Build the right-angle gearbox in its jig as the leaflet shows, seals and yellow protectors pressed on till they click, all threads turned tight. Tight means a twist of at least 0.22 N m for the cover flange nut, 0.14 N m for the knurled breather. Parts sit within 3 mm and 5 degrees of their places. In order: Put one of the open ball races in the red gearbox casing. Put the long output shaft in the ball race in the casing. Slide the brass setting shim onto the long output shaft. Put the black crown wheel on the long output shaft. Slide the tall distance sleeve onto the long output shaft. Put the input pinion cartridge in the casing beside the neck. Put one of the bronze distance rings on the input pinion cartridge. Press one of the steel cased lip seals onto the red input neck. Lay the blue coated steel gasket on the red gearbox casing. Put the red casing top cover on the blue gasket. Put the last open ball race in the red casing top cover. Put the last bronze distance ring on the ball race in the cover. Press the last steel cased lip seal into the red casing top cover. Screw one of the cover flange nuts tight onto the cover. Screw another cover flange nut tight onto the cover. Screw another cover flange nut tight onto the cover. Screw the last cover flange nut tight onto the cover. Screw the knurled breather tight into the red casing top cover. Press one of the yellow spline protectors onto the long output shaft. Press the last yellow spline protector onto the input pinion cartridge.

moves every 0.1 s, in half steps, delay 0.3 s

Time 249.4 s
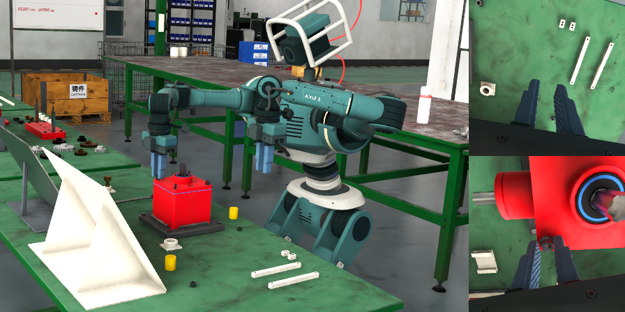C513 R452629712501600501569500427013e458579786 L525606652500600500556500417020e599563647

R500500500500572500500
R498500500500604500500
R498500500500614500500e500490500
R498500500500616502500
R499500502500616502500
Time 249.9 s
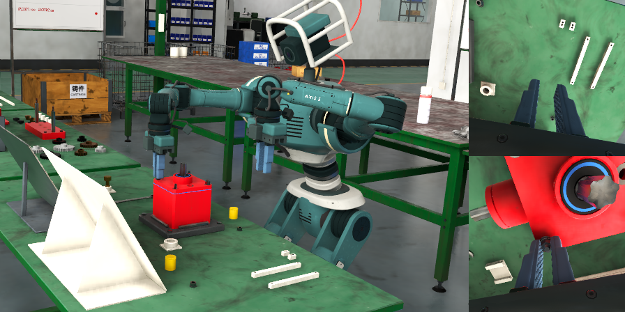C513 R453629712501600501532500405012e458579786 L525606652500600500556500417020e599563647

R499500502502616501500
R499500502502616500500
R499500502502616500500
R499500502502616501500
R499500502502618501500
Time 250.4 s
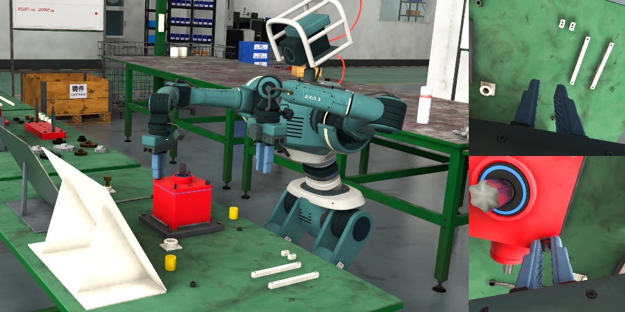C513 R453629711501600500433501425012e458578786 L525606652500600500556500417020e599563647

R499500502502616500500
R500500502502616500500
R500500502502616500500
R500500502502616500500
R500500502502616500500
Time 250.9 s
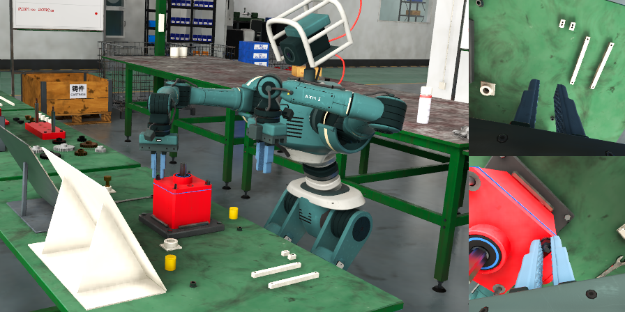C513 R452629711501600500402501522012e458577786 L525606652500600500556500417020e599563647

R500500502502616500500
R500500502502616500500
R500500502502616500500
R500500502502616500500
R500500502502618500500
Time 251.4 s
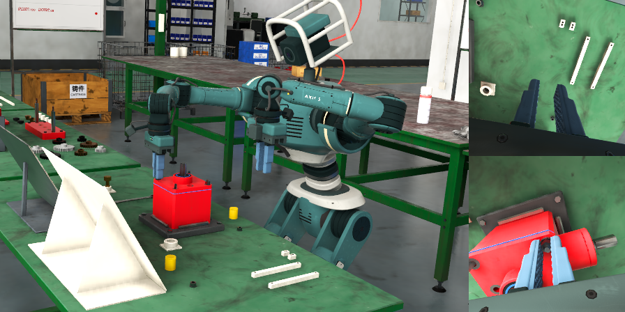C513 R452629711501600500470500596012e458576786 L525606652500600500556500417020e599563647

R500500502502618500500e502488500
R500500502502594500500
R500500502502550500500
hold
hold
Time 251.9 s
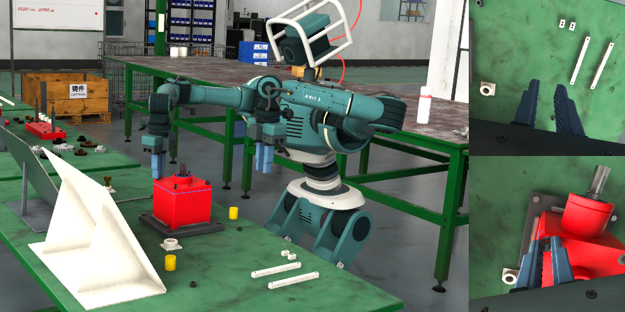C513 R452629712500600500563499578013e458574786 L525606652500600500556500417020e599563647

R500500502500504500510
R500500502500504500507
R500500500
hold
hold
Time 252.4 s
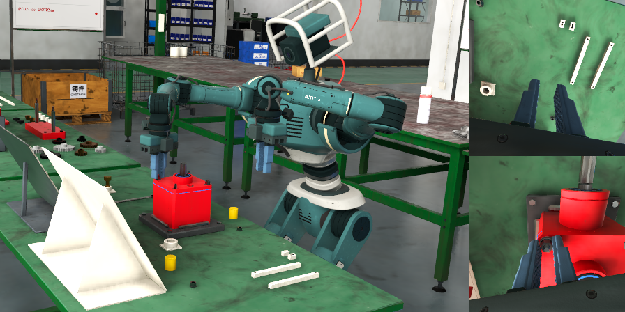C513 R452629712501600500568499573022e458574787 L525606652500600500556500417020e599563647

hold
R500488500 L497508513500498500510
R500474502500494500500 L494520528
R498460511500466500500 L490538554500494500500
R495456524500434500500 L486554573500492500500
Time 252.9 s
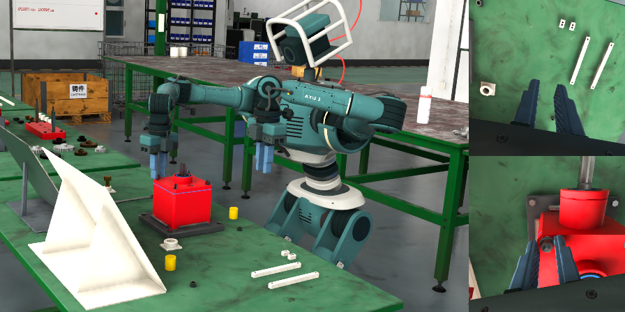C513 R452628712501600501568499573020e459574786 L525607653500600500556500417020e599563647

R493462539500410500500 L484566590500490498500
R491470549500396498500 L482572599500488498500
R488476556500390498500 L482576601500488500500
R489480560500390500500 L482578599500488500500
R489482560500390500500 L481580597500488500500
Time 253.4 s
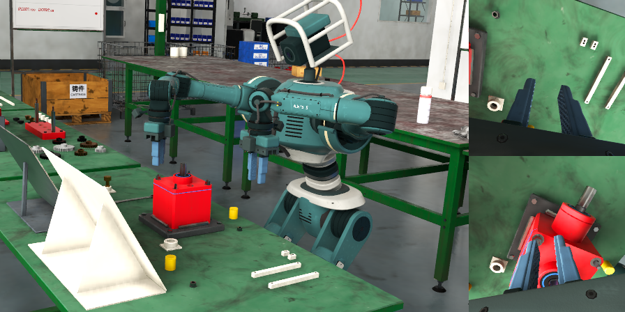C513 R451618719501600501514499599020e457570793 L521621672501600499562499422030e591565646

R489484560500390500500 L481580595500490500500e415516514
R489486560500390500500 L485578584502490501500e420520519
R491486560500390500500 L488572571502490501500e429522521
R491488560500390500500 L490556545500492500500
R489488560500390500500 L493538524
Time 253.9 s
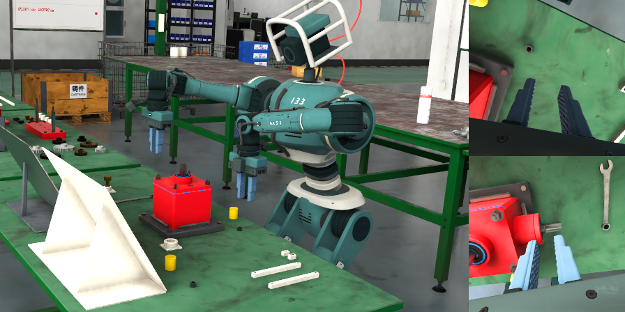C513 R448614735500600500424500565020e453571809 L516642698500600500569499428030e570569649

R487490560500390500500 L498518509
R489488560500390500500 L500506502
R489490560502390500500
R489490560502390500500e507500550
R489492560500390500500
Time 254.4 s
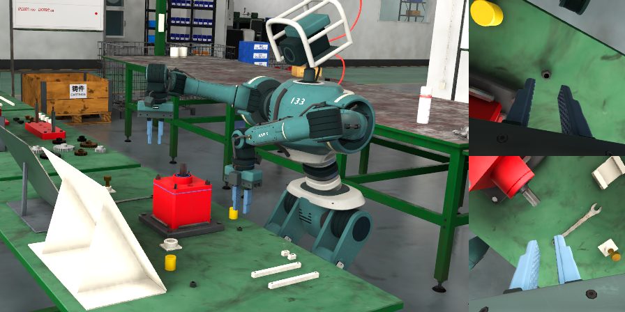C513 R445611751500600500404500471020e453573824 L514651705500600500572500430030e562572651

R489490560500390500500
R490492562500390500500
R490492562500390500500
R489492560500390500500
R489492558502394500500
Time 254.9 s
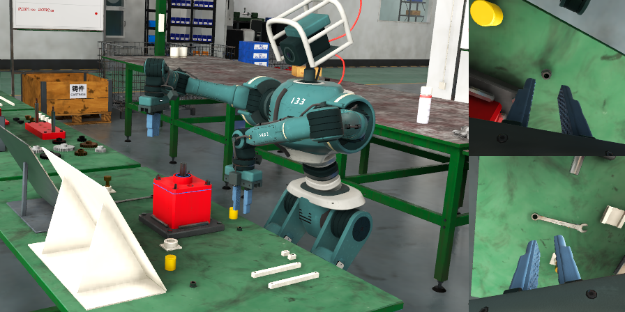C513 R442608767500600500473500404020e455575838 L514651704500600500572500430030e562572651

R490494545500416500500e514502534
R493498532500442500500e513498528
R498498517500468500500
hold
hold
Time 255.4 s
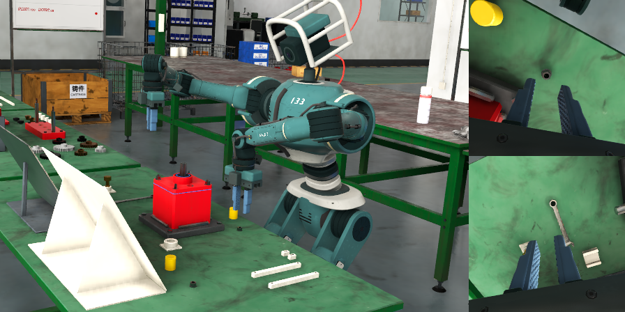C513 R439606780500600499551499414020e459576848 L514651704500600500572500430030e562572651

hold
L500512498
L500526498
L497546497
L495556497
L497552497
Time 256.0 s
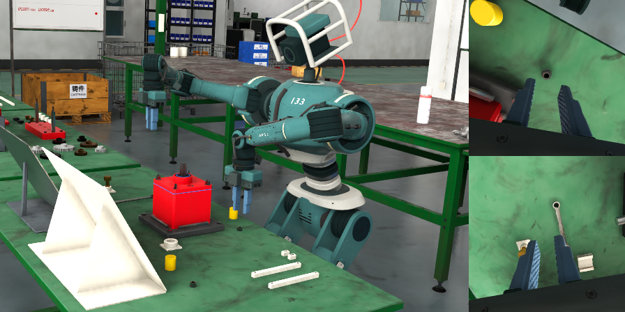C513 R439606781500600500555499417020e459576849 L514653704500600500572500430030e562574651

L500536500
L500518500
hold
hold
L500500500
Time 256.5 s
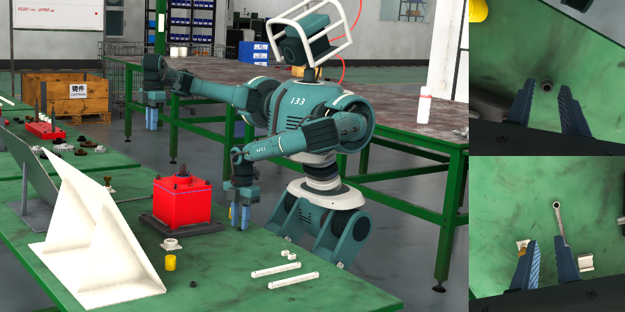C513 R439606781500600500555500417020e459576849 L514664704500600500572500430030e560580651

L500500500500500502470
hold
L500500500500500500500
hold
hold
hold
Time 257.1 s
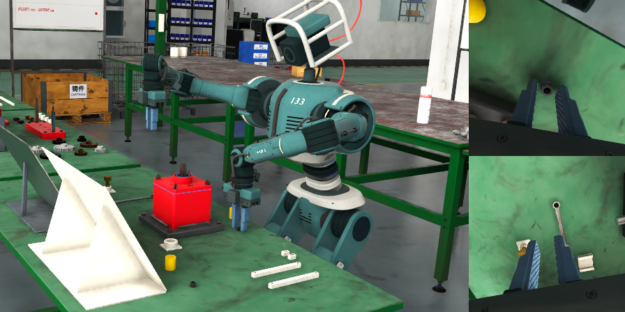C513 R439606781500600500555500417020e459576849 L514664704500600500572500430014e560580651

L500498500
L500486500
L503470503e504476499
L509448514
L515426527
L513404538
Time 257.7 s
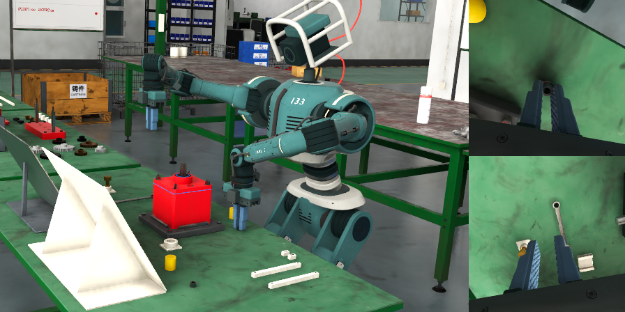C513 R439606781500600500555500417020e459576849 L514662704500600500572500430012e560578651

L504390544
L481388543500494498500e478436528
L454394540500482498500e466436539
L423408532500460500500
L403424525500438500500
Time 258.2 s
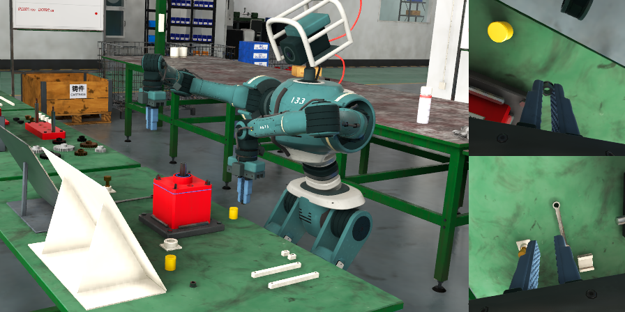C513 R439606781500600500555500417020e459576849 L515639712499600500572500431012e559565654

L390434521500428500500
L389440524500428502500
L398452528500434502500
L411470531500440502500
L433502528499450502500e459494555
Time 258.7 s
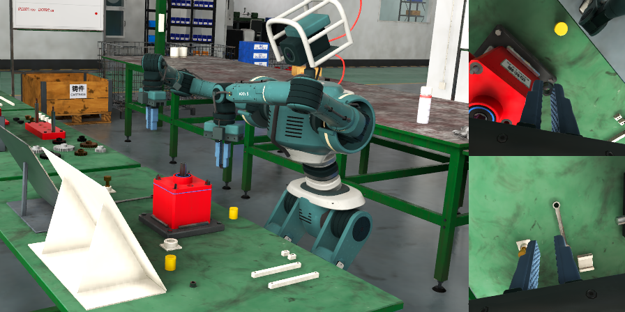C513 R439606781500600500555500417020e459576849 L492618719501600500596499471012e544554669

L455532519499460502500
L478542509500468502500
L490536502500478502500
L498522500500488500500
L500508500500496500500
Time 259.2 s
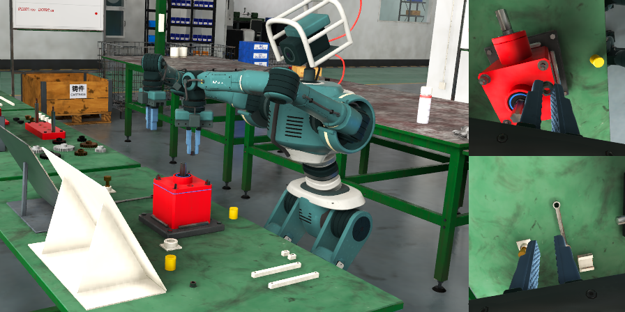C513 R439606781500600500555500417020e459576849 L474617726500600500598500518012e534554681

hold
hold
L500514500
L502528500
L502536500
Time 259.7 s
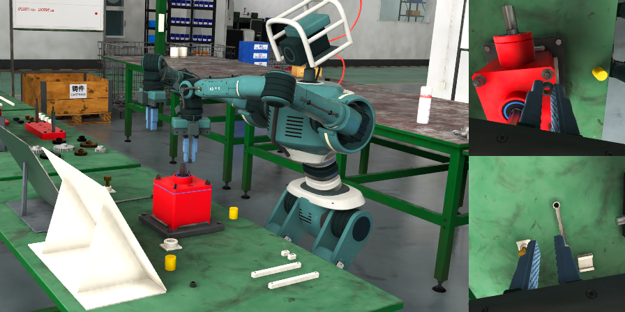C513 R439606781500600500555500417020e459576849 L474620726500600500597500526012e534555681

L500534498
L500530498
L500524500500508500500
L500514500500546500500e498508499
L500504498500588500500e499510496
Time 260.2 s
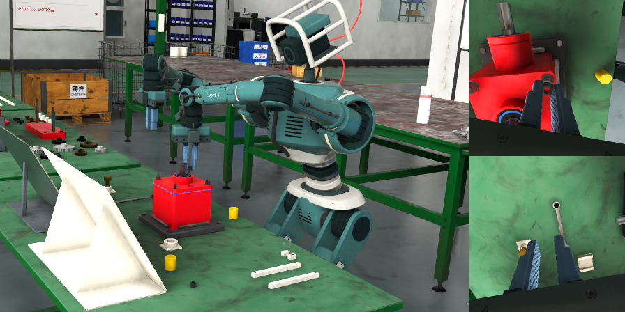C513 R439606781500600500555500417020e459576849 L474627726500600500597500525012e532559680

L500504498500610500500
L500504498500616500500
L500504498500618500500e499516494
L500504498500616500500
L500504498500616500500
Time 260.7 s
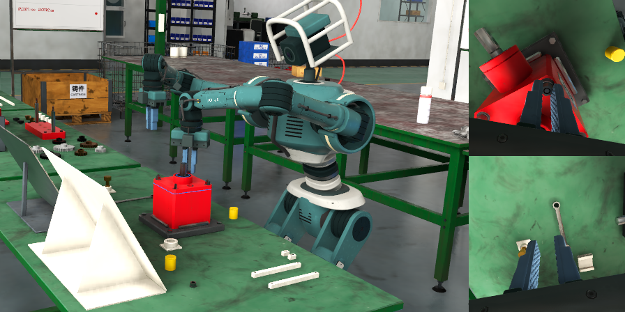C513 R439606781500600500555500417020e459576849 L474629726500600500593500464012e532563679

L500504498500616500500e499518494
L500504498500616500500
L500504498500616500500e499512496
L500504498500616500500
L500504498500616500500
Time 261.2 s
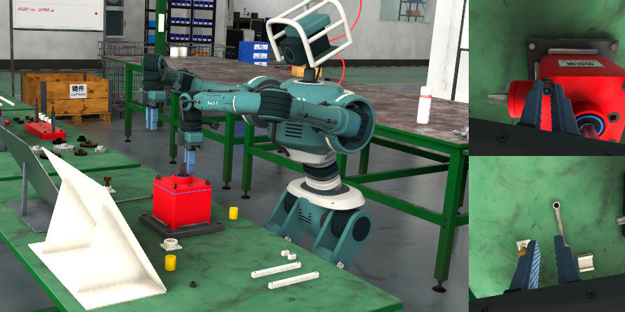C513 R439606781500600500555500417020e459576849 L474629726500600500515500401012e531567678

L500504498500616500500e498514499
L500504500500618500500
L500504500500616500500e500508498
L500504500500616500500
L500504498500616500500
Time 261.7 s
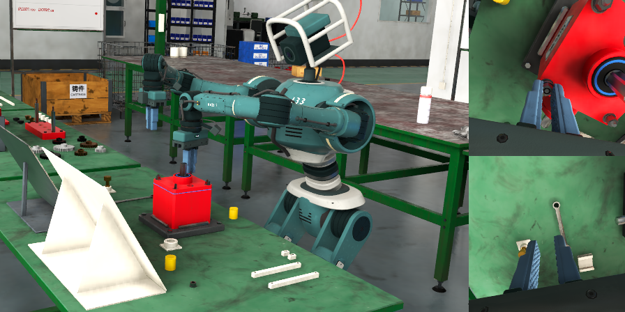C513 R439606781500600500555500417020e459576849 L474629726500600500422500437012e531570677

L500504498500618498500e501508498
L500504498500618498500
L500504498500616500500
L500504498500616500500e500508498
L500504498500616498500
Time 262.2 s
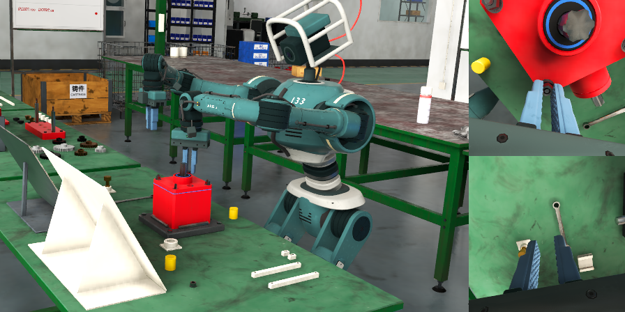C513 R439606781500600500555500417020e459576849 L474629726500600500407500537012e531572677

L500504498500616500500
L500504498500616500500e498508500
L500504498500616500500
L500504498500608500500
L500502498500570500500
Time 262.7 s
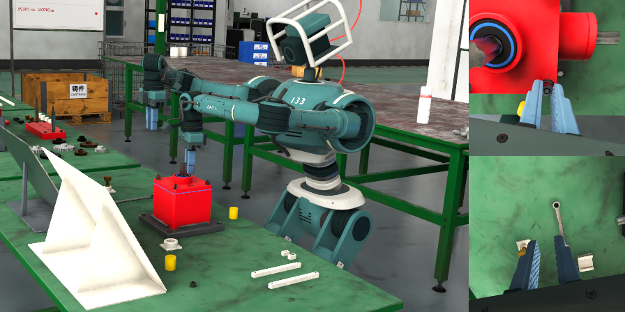C513 R439606781500600500555500417020e459576849 L474630726500600500485500599012e531575676

hold
hold
hold
L500502498500500500510
L500502498500500500508
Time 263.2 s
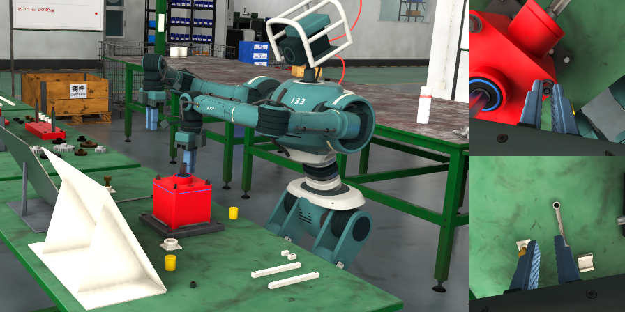C513 R439606781500600500555499417020e459576849 L474630726500600500545500589012e531576676

hold
hold
L500500502500474500500e502490500
L500498500500428500500
L500498500500394498500
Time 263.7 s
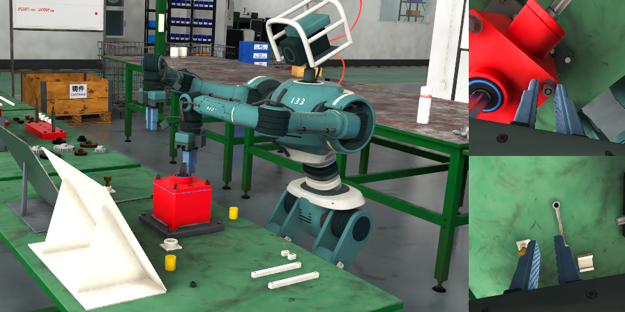C513 R439606781500600500555500417020e459576849 L474630726500600500545500589020e531576676

L498498500500382500500
L500498500498380500500e500488502
L500500500498380500500
L500500502500380500500
L500502500500380500500e500490502
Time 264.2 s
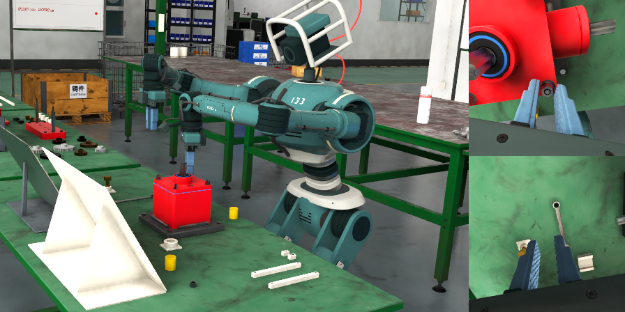C513 R439606781500600500555500417020e459576849 L474630726500600500460500592020e531574676

L500500500500380500500
L500498500500380500500
L500500500500380500500e500490502
L500500500500380500500
L500500500500380500500
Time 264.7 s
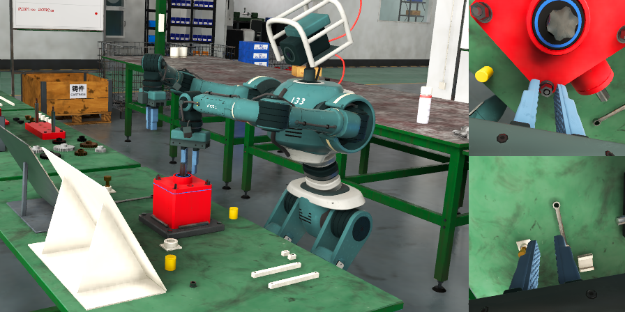C513 R439606781500600500555500417020e459576849 L474630726500600500400500507020e531572677

L500500500500380500500e502486501
L500500500500380500500
L500500500500380500500
L500500500500380500500e501486504
L500500500500380500500
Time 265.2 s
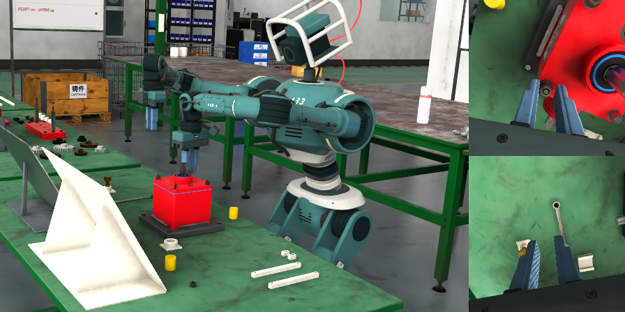C513 R439606781500600500555500417020e459576849 L474630726500600500439500421020e531570677

L500498500500380500500
L500500500500378500500e501486504
L500500500500380500500
L500500500500380500500e501482506
L500500500500380500500
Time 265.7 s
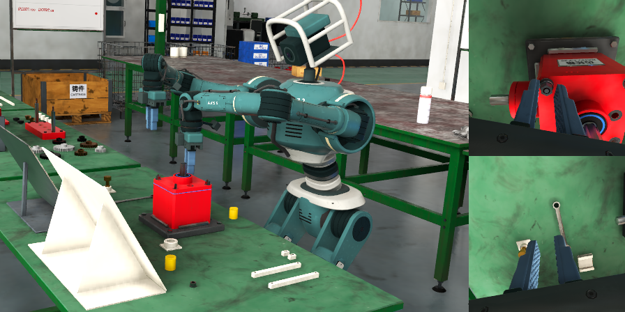C513 R439606781500600500555500417020e459576849 L474630726500600500551500414020e532565678

L500500500500380500500e504478507
L500500500500406500500
L500500500500452500500
L500500500500486500500
hold
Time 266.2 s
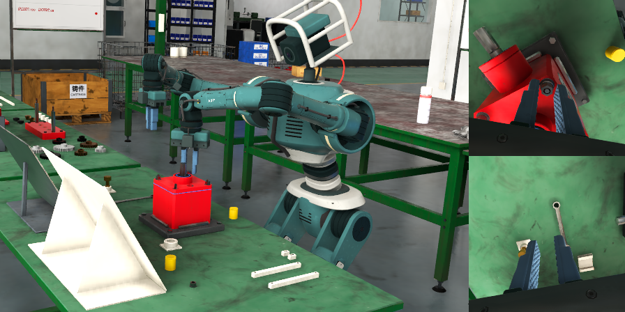C513 R439606781500600500555500417020e459576849 L474630726500600500600500499020e532561680

hold
L500500500500502500480
hold
hold
hold
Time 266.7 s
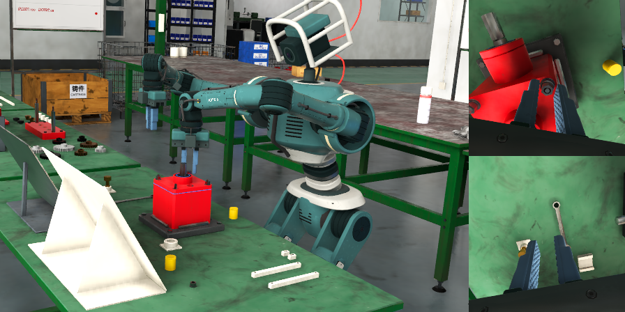C513 R439606781500600500555500417020e459576849 L474630726500600500600500505013e532560680

L500500500500526500500
L500500500500572500500
L500500500500606500500e499514494
L500500500500618500500
L500500500502620500500e499516494
